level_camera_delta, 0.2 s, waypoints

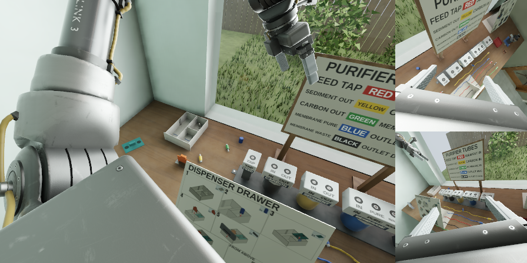R 579 277 -158, -10 35 93, 99 10 7, 110. L 259 222 441, 55 83 -10, 14 -22 -97, 110. Base. Head 46 45. Camera 739, 0 71 70, 100 0 0

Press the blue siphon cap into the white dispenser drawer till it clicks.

R500500501 L515538523500497496500 B500500500
